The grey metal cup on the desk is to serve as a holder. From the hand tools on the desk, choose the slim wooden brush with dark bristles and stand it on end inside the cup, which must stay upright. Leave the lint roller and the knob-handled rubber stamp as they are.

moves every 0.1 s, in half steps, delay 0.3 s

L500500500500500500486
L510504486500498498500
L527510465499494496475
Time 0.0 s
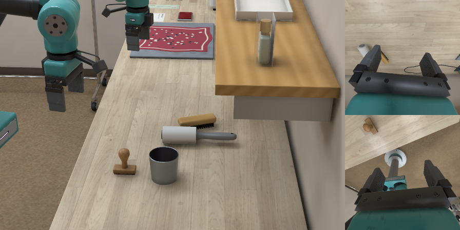C528 R437654556500600500473500404094 L472668687500600499527501596094

L543518442499488494500
L557524428498484490479
L564532419498482488500
L564536419498480488500
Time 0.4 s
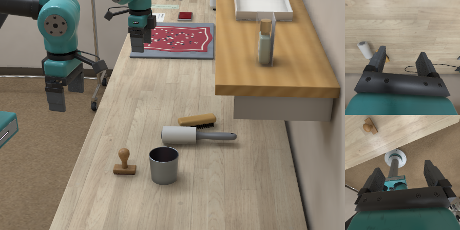C528 R437653556500600500473500404094 L477670680503600499522501598066

L564542421498480486500
L564546423499478484500
L563554429499476484500
L560564435499474482500
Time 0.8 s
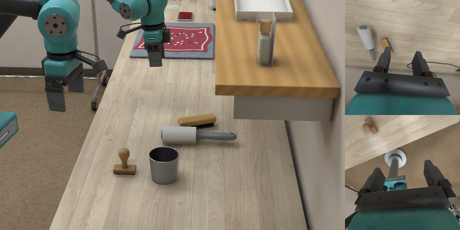C528 R437653556500600500473500404094 L491677662511599499508500600052

L556574448501472480500
L550582459503470479500
L538580473503472481500
L524566488504478485500
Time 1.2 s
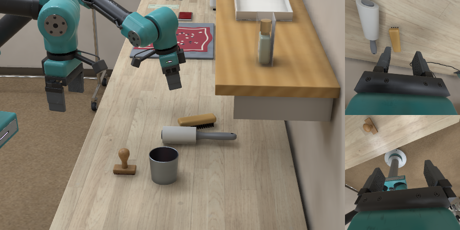C528 R437654556500600500473500404094 L504691648524597503488500599052

L514544498503486491500
hold
L500502502500498498500
hold
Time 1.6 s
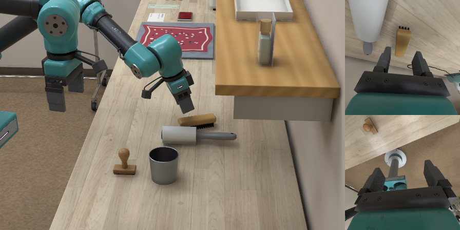C528 R437654556500600500473500404094 L510705645532594510472500596052

hold
L500504500
L504520501
L508540501
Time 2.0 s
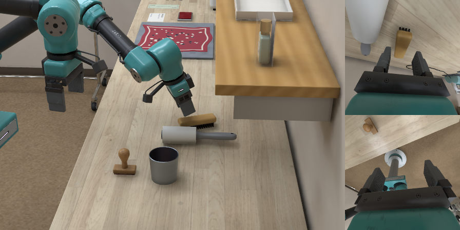C528 R437654556500600500473500404094 L510705645533594510471500596052

L510554500
L510554500
L508544501
L506530501
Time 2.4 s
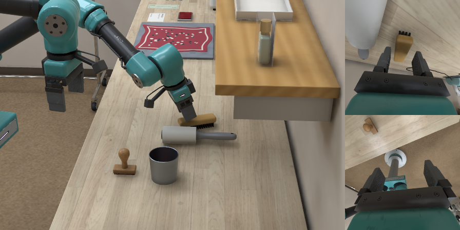C528 R437653556500600500473500404094 L511713645533594510471500596052

hold
hold
L500498500
L500500500500500500460
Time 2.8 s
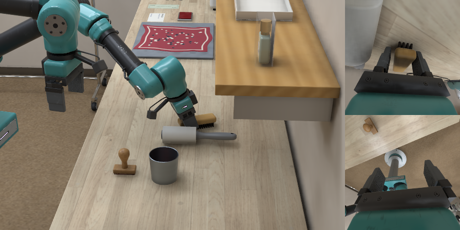C528 R437654556500600500473500404094 L512720645533594510471500596052

L500500500500500500460
L500500500500500500460
L500500500500500500462
hold
